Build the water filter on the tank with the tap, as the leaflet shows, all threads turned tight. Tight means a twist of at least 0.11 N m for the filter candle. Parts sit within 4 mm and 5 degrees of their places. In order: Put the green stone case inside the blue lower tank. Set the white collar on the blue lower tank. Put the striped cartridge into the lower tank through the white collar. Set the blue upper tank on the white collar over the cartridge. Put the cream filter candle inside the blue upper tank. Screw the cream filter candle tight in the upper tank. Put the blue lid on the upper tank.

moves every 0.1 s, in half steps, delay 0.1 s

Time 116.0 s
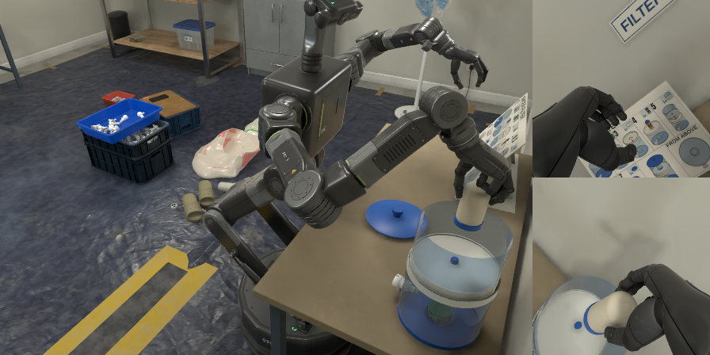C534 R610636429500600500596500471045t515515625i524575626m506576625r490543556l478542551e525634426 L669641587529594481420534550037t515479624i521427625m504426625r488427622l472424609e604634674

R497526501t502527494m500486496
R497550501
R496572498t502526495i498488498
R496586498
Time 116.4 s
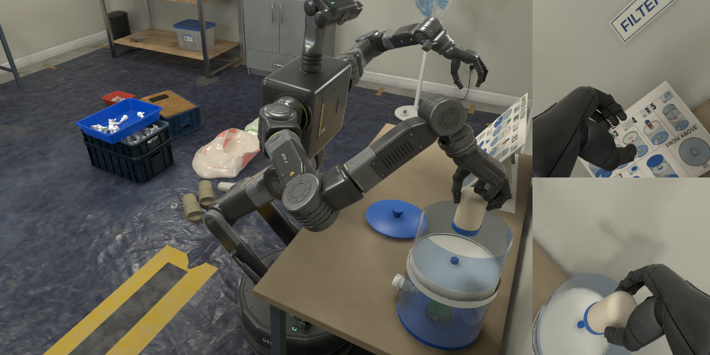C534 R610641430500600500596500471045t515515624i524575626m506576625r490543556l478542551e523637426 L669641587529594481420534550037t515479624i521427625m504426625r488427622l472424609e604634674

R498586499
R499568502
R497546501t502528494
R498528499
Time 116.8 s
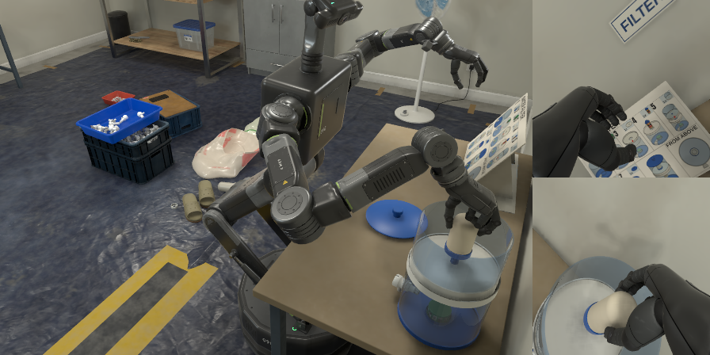C534 R610660430500600500596500471046t515515625i523575626m506576625r490543556l478542551e516645426 L669641587529594481420534550037t515479624i521427625m504426625r488427622l472424609e604634674

R500520500t502529493i498487497
R500514500m500485495
R498512499t503530493i498486497
Rt503532492i498485497m500484495
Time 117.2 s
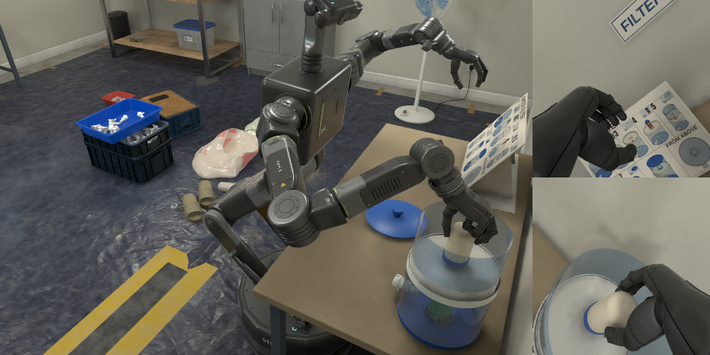C534 R610664430500600501596500471045t515515625i523575626m506575625r490543556l478542551e515647426 L669641587529594481420535550037t515479624i521427625m504426625r488427622l472424609e604634674

Rt503534491m500483495
hold
Rt503532492
Rt503531492m500484495
R498504499499530502500t502528494i499487498m500485496
R496504498499574502500t502526495i499488498m500487496
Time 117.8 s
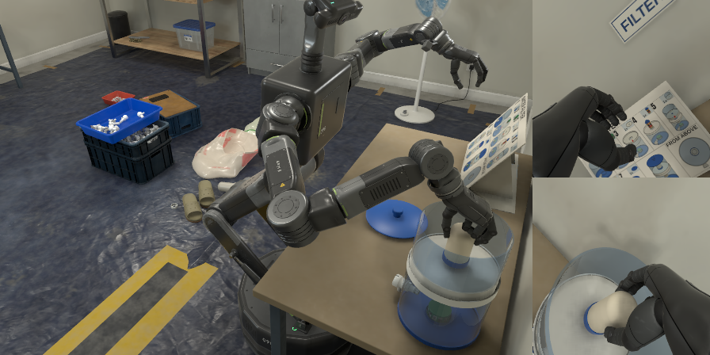C534 R610664430500600500595500470045t515515624i523575626m506575625r490543556l478542551e516647426 L669641587529594481420535550037t515479624i521427625m504426625r488427622l472424609e604634674

R496504498499602502500t501524495i498489498
R496504498500612500500t501522496m500488497
R496504500502614501500t501521496i498489498e575472513
R496504500502612501500t501524495m500487496e575440513
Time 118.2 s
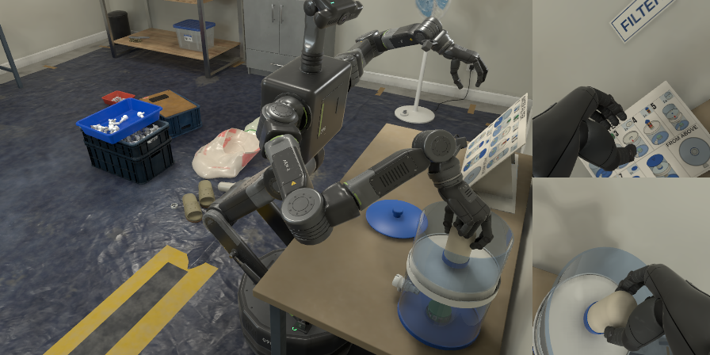C534 R610664430501600501553500415046t515515624i523576626m507576625r490543556l478542551e528644428 L669641587529594481420535550037t515479624i521427625m504426625r488427622l472424609e604634674

R497504501499604502500t502527494i498487498m500485496e568412514
R497504501498594504500t502530493i498486497m500484495e557392520
R496504500501592503500t503532492i498485497m500483495e553384529
R496504500501598503500e562394542
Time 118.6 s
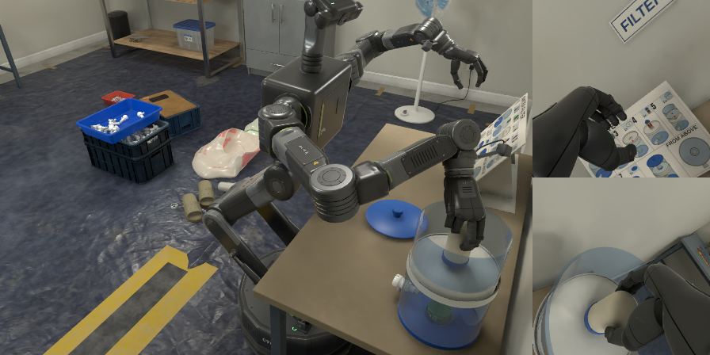C534 R610664430501600500485501401045t515515624i523576626m507576625r490543556l478542551e540624432 L669640587529594481420535550037t515479624i521427625m504426625r488427622l472424609e604633675

R496504500499598502500t502523496i499489498m500488497e561414546
R496502498499564502500t500507499i500497499m500496499e541446537
R496500498500524500500t499499500i500501500m500501500
R496498498t500499500i499501500m500501500e504488506
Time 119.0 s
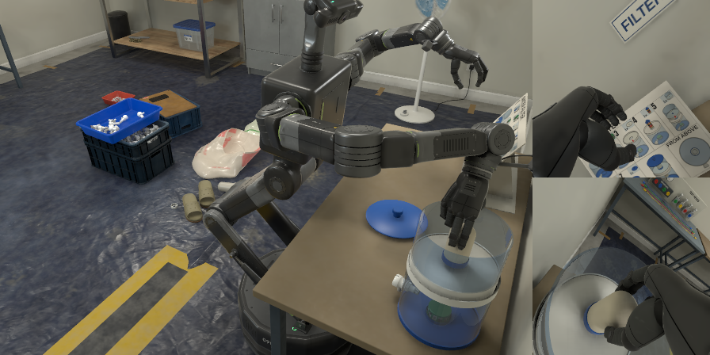C534 R609665430500600500436500423047t515514624i524576625m507576625r490543556l478542551e548611439 L669641588529594481420534550037t515479624i521427625m504426625r488427622l472424609e604633674

R496496498500490500500t500499500i499502500m500502500e494478504
R498496499500452500500t500499500i500503500m500502500e471448503
R499496497500412500500t500497500i500505500m500505500r500499502l500499501e441444490
R496498498502392501500r500498503l501498503
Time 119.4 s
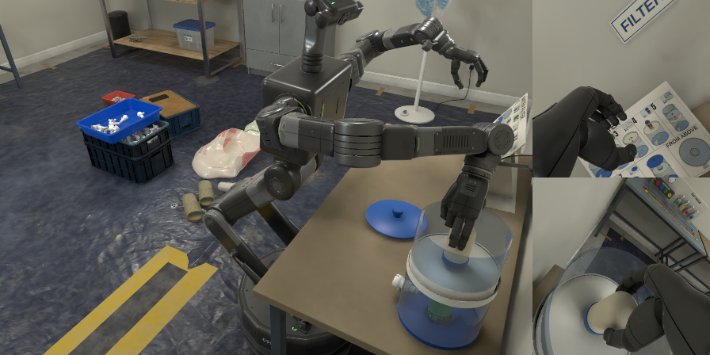C534 R610664430501600500446500416051t515512624i523578625m507579625r490543556l478542551e546606439 L669641587529594481420535550037t515479624i521427625m504426625r488427622l472424609e604633674

R496498500502390501500t500499500i500502500r500497504l501497504
R498498499501392498500t500501500r500499506l501499505
R500498500501390498500r500499505
R502498501500388500500r500500504l500500503
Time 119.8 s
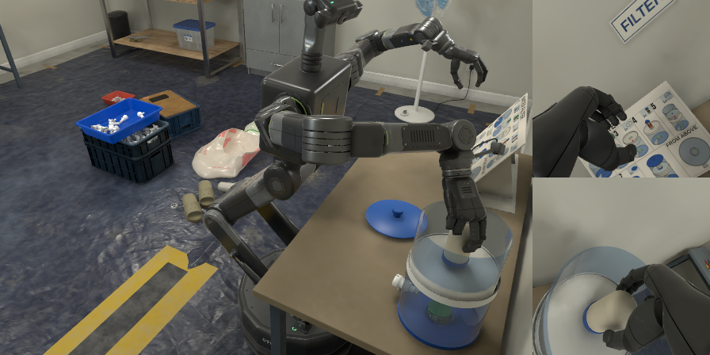C534 R609664430500600501530501405057t515510624i523582625m507582625r490540562l479539556e523605431 L669641587529594481420535550037t515479624i521427625m504426625r488427622l472424609e604633674

R500498500500390500500
R500498500503398499500r500500502l500500502
R501498498503406499500t500501500i500499500m499499500
R501498498501434498500t500505500i500495500m499495500
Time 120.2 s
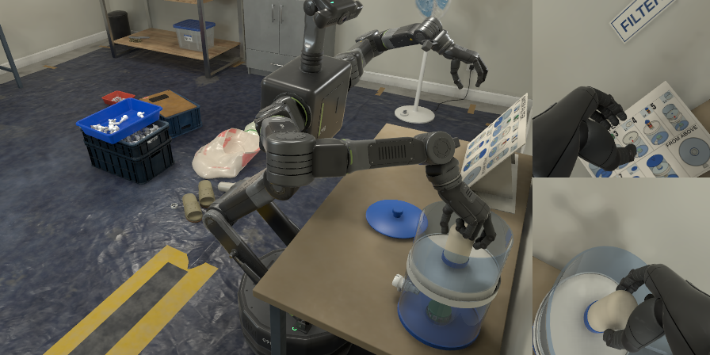C534 R610664430499600500588501452056t515511624i523582625m507582625r490540566l478539559e510613427 L669641587529594481420535550037t515479624i521427625m504426625r488427622l472424609e604633674

Rm500495500
R500502500500494500500t500505500i500495500m500495500
Rt500499500i501500500m500495500
R498502499500526500500t501512498i500495499m500495499r500500499l501500499
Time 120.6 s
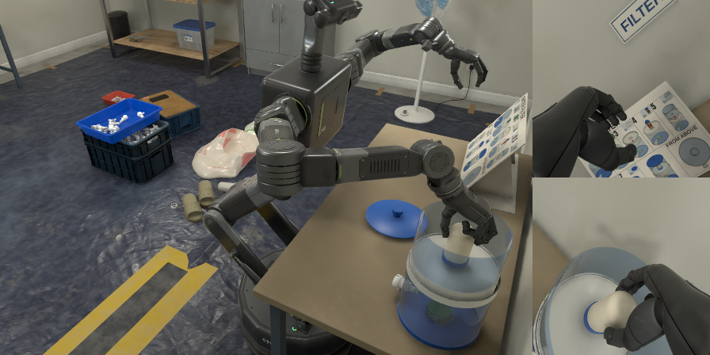C534 R610664430500600500596500472049t515513625i523578626m506578625r490540566l478539559e508614427 L669641587529594481420535550037t515479624i521427625m504426625r488427622l472424609e604633674

R497504497500562500500t502530493i499486497m500488496r500500497l501500498e521492502
R498504499500588500500t504544485i498478495m499480493l501500497
R499504497500602500500t504544485i498478495m499479493r500500497
R499504497500610500500t504544484i497476494m499477492r500500497l500500498
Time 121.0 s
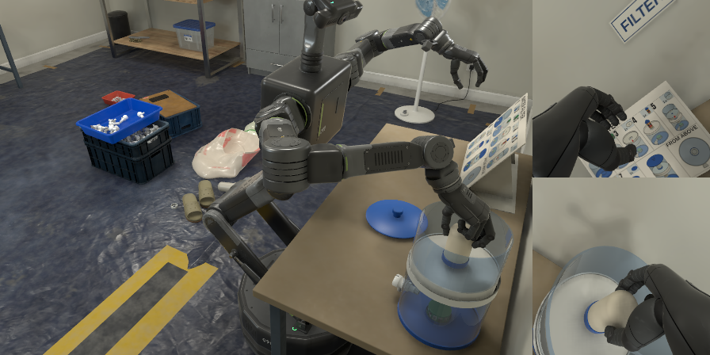C534 R610665430500600501574500433045t515517624i524577625m506577625r490540563l479539557e516611428 L669641587529594481420535550037t515479624i521427625m504426625r488427622l472424609e604633674

R499504497499612502500t504543485m500478493r500500497l500500498
R497504497499612502500t504539487i498479495m500480494r500500497l500500498e598468536
R497504497499612502500t503534490i498482496m500483495r500500497l500501498
R497504497499612502500t503529493i498485497m500486496l500501498e593486542
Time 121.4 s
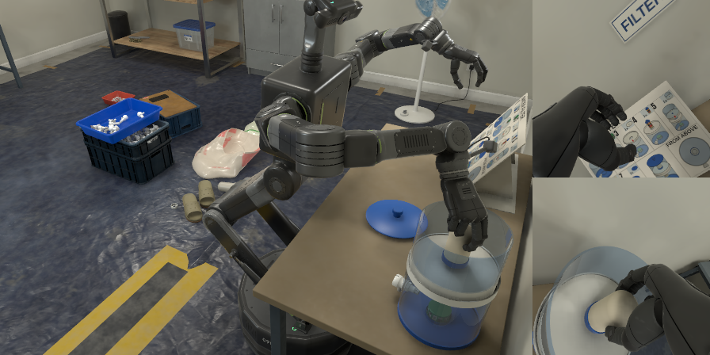C534 R610665430501600501514501401045t515516624i524576625m506577625r490540560l479539555e530607432 L669641588529594481420535550037t515479624i521427625m504426625r488427622l472424609e604634674

R496504498499612502500t503524495i498488498m500488497r500501498l500501498e589488547
R496504498499596502500t502521496i499489499m500490498r500501498l500501498e571488544
R496504498499554502500t502520497i499490499
Rt502523495i499488498m500489497r499501499l500501499
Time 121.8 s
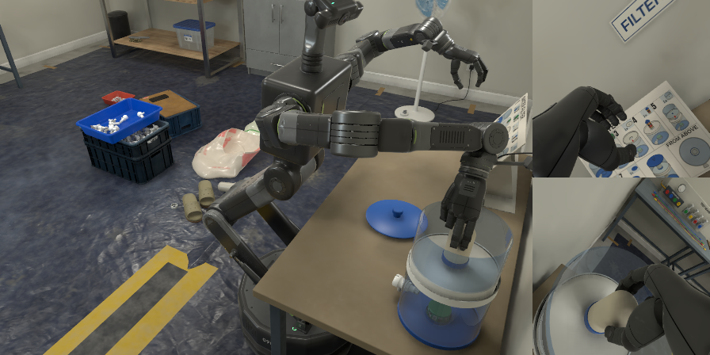C534 R610665430501600500438500421046t515516624i524577625m506577625r490541557l478541552e548604442 L669641587529594481420535550037t515479624i521427625m504426625r488427622l472424609e604634674

Rt503529493i498485497m500486496
R496504498502500501500t504535490i498482496m500483495r500502499
Rt503533492i498484497m500485496
R496502498t501514498i499493499m500494499r500501500
R496500498t500499500i500501500m500501500r500499501
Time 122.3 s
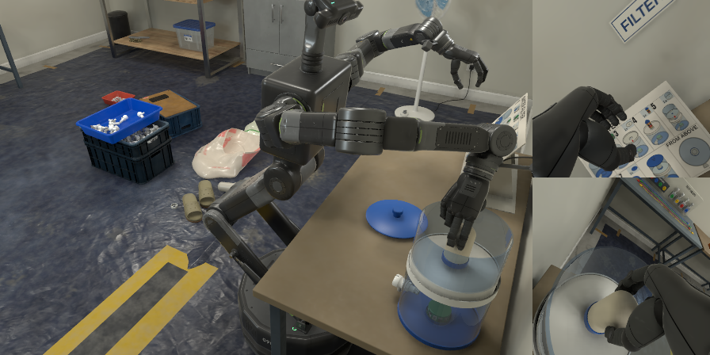C534 R609665430501600500436500424047t515514624i524576625m506577625r490542556l478542551e549604442 L669641587529594481420534550037t515479624i521427625m504426625r488427622l472424609e604634674

R496500498t500499500m500501500
R496498498502498501500t500499500i500502500m500502500
R496498498500464500500t500499500i500503500m500502500
R498498499500422500500t500497500i500504500m500504500
R498496499500396500500t500497500e422482469
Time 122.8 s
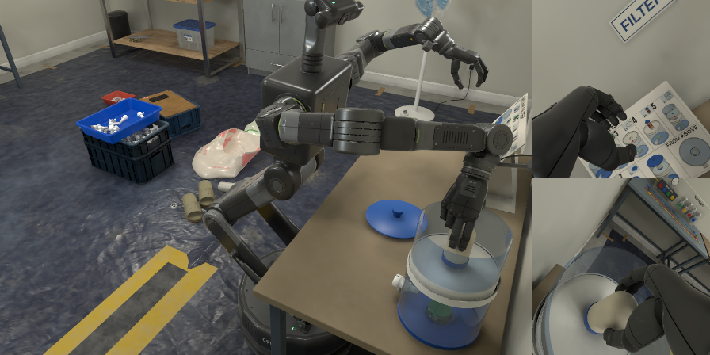C534 R609665429500600500458500409053t515511624i524580625m506580625r490542557l478542551e543602439 L670641587529594481420534550037t515479624i521427625m504426625r488427622l472424609e604634674

R498496499501390498500i500502500
R498498499501390498500t500500499r500499504l501498502
R500498500502390501500t500501500l500499503
R500498500502390501500l500498505
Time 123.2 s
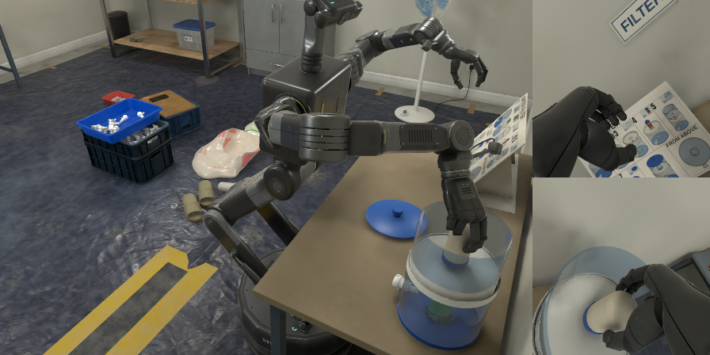C534 R609665430500600501525501403057t515510624i524582625m506582625r490541559l478541552e530602434 L669641587529594481420535550037t515479624i521427625m504426625r488427622l472424609e604634674

R500498500501392498500r500500505l500500504e413530475
R500500500501396498500t500501500m500501500l500500502
R500498500501402498500r500500504l500500502
R501498498501424498500t500506500i499495500m500495500l501499503
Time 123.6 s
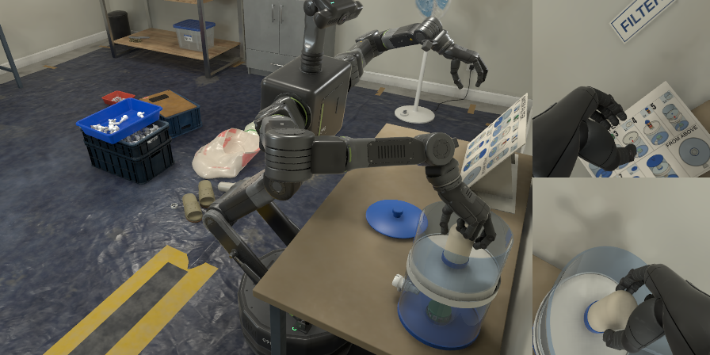C534 R609665430499600500589501455056t515511624i524582625m506582625r490540565l478540557e510610428 L669641587529594481420535550037t515479624i521427625m504426625r488427622l472424609e604633674

R501498498501460498500m500495500
R501502498t500505500i500495500m500495500
Rt500499500i501500500m500495500
R498502499502516501500t501515498i500493499m500494499r500500499l500500499
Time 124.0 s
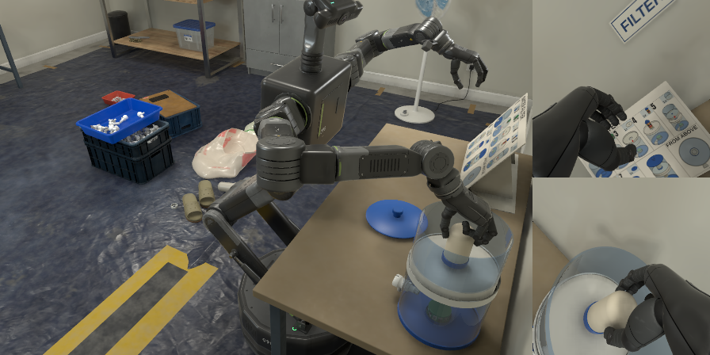C534 R610664430500600500596500472049t515513624i524578625m506577625r490540566l479539559e508612427 L669641587529594481420535550037t515479624i521427625m504426625r488427622l472424609e604633674

R498504499502550501500t502533492i498485497m500487496r500500497l500500497
R498504499500578500500t504546485i497478495m500480493e533492503
R498504499500596500500t504544485r500500497l501500497
R499504497500606500500t504544484i498476494m499478492r500500497
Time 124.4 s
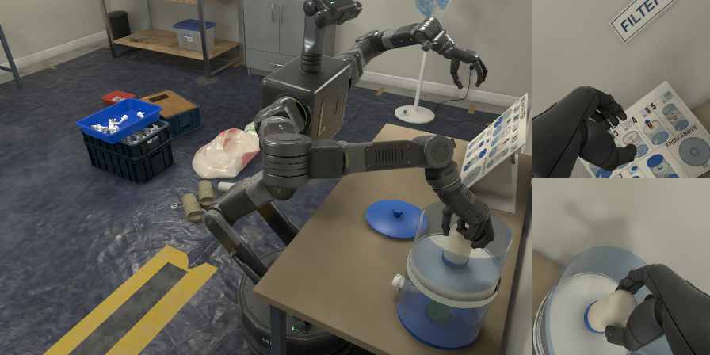C534 R609665430500600501572501431045t515517624i524577625m506577625r490540563l479539556e514610428 L669641587529594481420535550037t515479624i521427625m504426625r488427622l472424609e604634674

R499506497499610502500t504542485m499478493l501501498e591464526
R499506497499612502500t504538488i498479496m500481494r500500497l500501498
R497506497499612502500t503533491i497483497m500484496l500500498e599476538
R497506497499612502500t502527494i498486498m500487497r500501497l500500498
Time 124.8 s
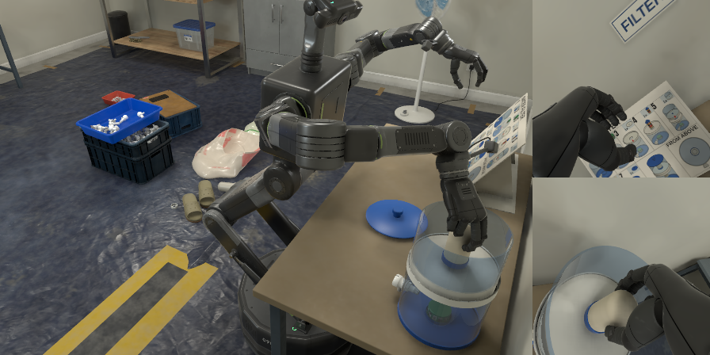C534 R609665430501600501512501401045t515516624i525576625m506576625r491540560l479540554e528605432 L669641588529594481420535550037t515479624i521427625m504426625r488427622l472424609e604633674

R497504497499612502500t502522496i498489498m500489498l500501498
R497506497499606502500t501516497i499491499m500492498l500501499e578502540
R496504498499572502500t500507499i499497499m500497499r500499500l500500501
R496502498499532502500t500501500i500501500m500501500r500499501
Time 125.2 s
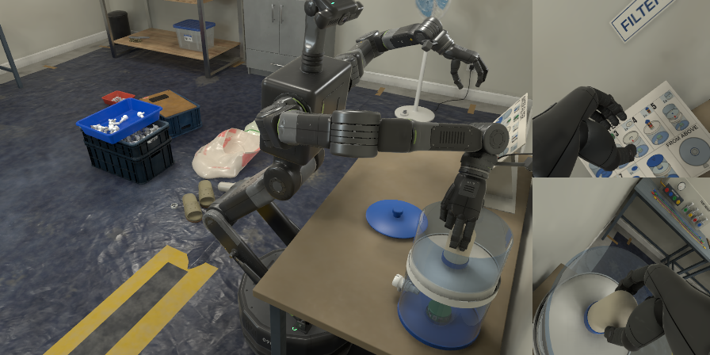C534 R609665430501600500441501419046t515515624i524576625m506576625r491541558l479541552e545604440 L669641587529594481420535550037t515479624i521427625m504426625r488427622l472424609e604634674

R496500498t501500500i500502500m500501500
R496498498500496500500t501500500i500502500m500502500r500500501
R496498498500462500500t501499500i500503500m500503500
R499498497500420500500t500496500i500505500m500505500r500500501l500499501
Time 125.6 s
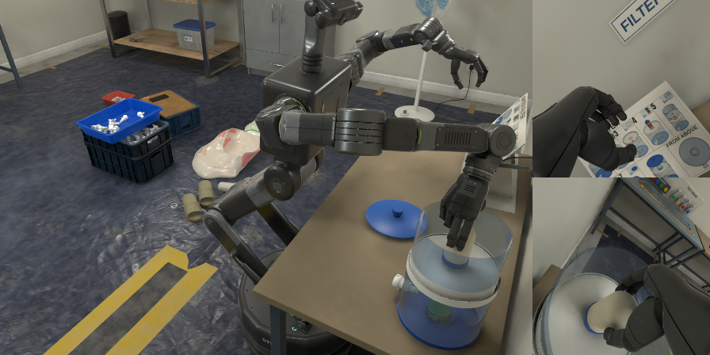C534 R609665430501600500439500421051t516513624i524579625m506578625r491540559l479540553e548604442 L669641587529594481420535550037t515479624i521427625m504426625r488427622l472424609e604634674

R499498497500396500500t499495500r500500502l500500502e424482469
R498498499500388500500t499498500i500501500m500502500l500500502
R497498501502390501500t499501500r500500502l500500502
R499498502502390501500t500502500r499500502
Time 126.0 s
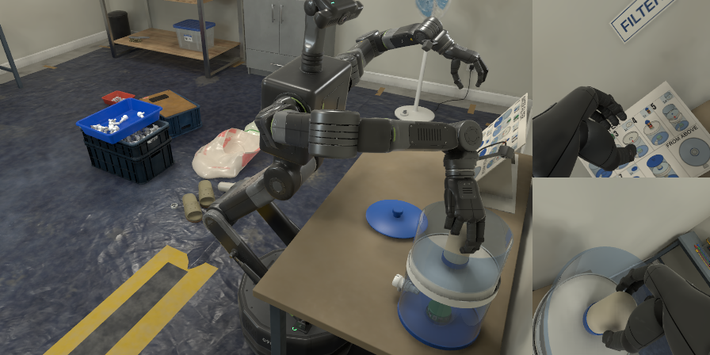C534 R609665429499600500517501401058t515509624i524582625m506583625r491540561l478540555e529602434 L669641587529594481420535550037t515479624i521427625m504426625r488427622l472424609e604633674

R500498500501390498500l500500502
R500498500501390498500t500501500r500500502
R498498499501396498500r500500502l500500502e427534482
R500498500503404499500r500500502
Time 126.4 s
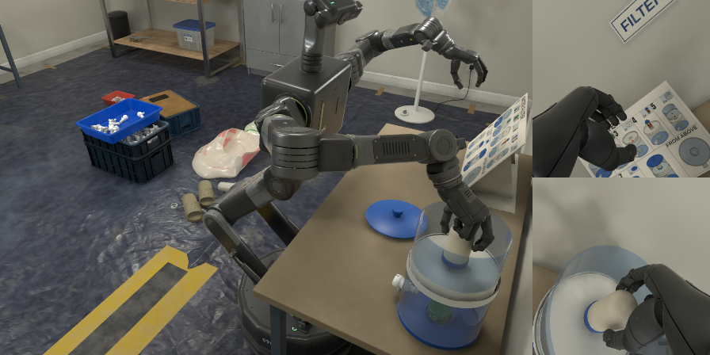C534 R609665430499600500576501435057t515511624i524582625m506583625r490540563l478540557e515608429 L669641587529594481420534550037t515479624i521427625m504426625r488427622l472424609e604634674

R501498498501428498500t500505500i500495500m500495500r500500503l501499502
R501500498501464498500r500500502
Rt500505500i500495500m500495500
Rt500499500i500495500m500495500
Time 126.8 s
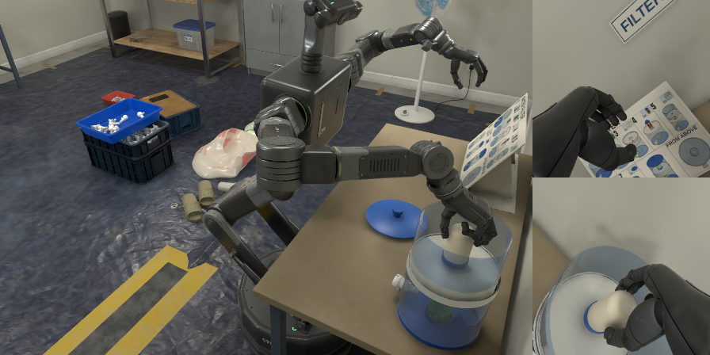C534 R610665430500600500596500472049t515514624i524578625m506578625r490540566l479539560e508612427 L669641587529594481420535550037t515479624i521427625m504426625r488427622l472424609e604634674

R498502499500520500500t500508499m500497499
R498504499500552500500t502526495i498488498m500489497r500500497l500501498e519496502
R498504499500578500500t504542487i498481496m500483494l501500497
R499504497500598500500t505544485i497479495m500480494r500500497l501500497
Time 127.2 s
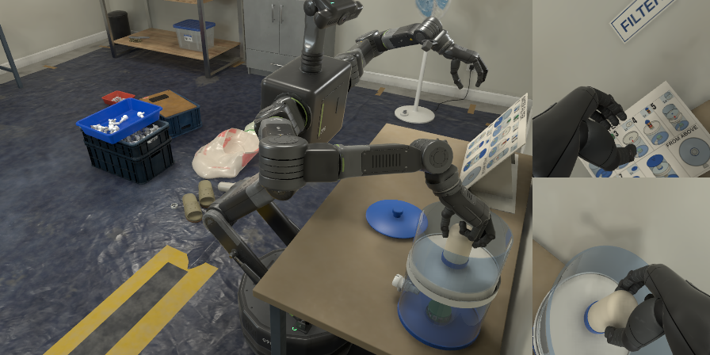C534 R609665430500600500582500443045t515516624i524576625m506577625r490540564l479539558e511611428 L669640587529594481420535550037t515479624i521427625m504426625r488427622l472424609e604634674

R499504497500606500500t505545484i497476494m500478493r500500497l501500497
R499504497499612502500t505544484r500500497
R500504496499612502500t504540487i498479495m499480494r500500497l500500498e599474532
R499504497499614502500t503534490i498482496m499484495r500500497l500500498e602470542
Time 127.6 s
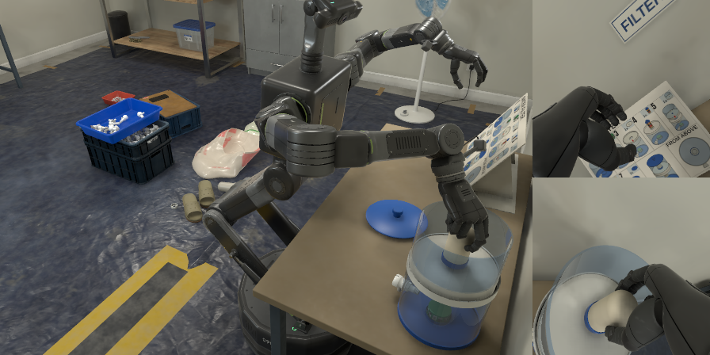C534 R609665430501600501520501402044t515516624i524576625m506576625r490540560l479539555e528606432 L669641588529594481420535550037t515479624i521427625m504426625r488427622l472424609e604634674

R497504497499614502500t503527494i498486498m500487497l500500498
R497504497499614502500t502521496i498489498m500490498r500501498l500501498
R496504498499604502500t502517497i499491499m500492499e576508537
R496504498499566502500t501515498i499493499m500494499r500501498l500501499
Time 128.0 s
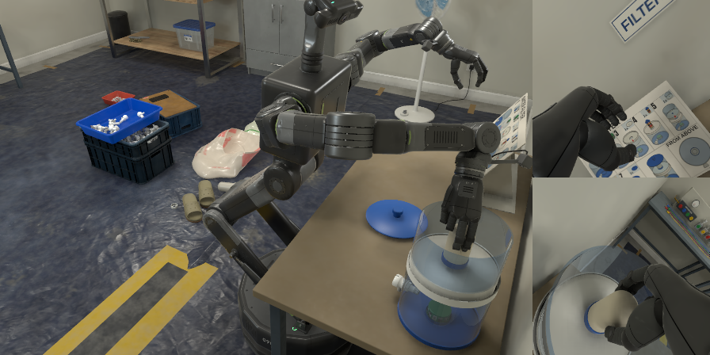C534 R609665430501600500452501412046t515516624i524576625m506576625r490540558l479540552e543604438 L669641588529594481420534550037t515479624i521427625m504426625r488427622l472424609e604633674

Rt502517498i499492499m500493499r499501499l500501499
R496502498500506500500t502526495i498488498m500489497
Rt504536490i498483496m500484495r499502499
Rt504538489i498482496m500483495l500501500
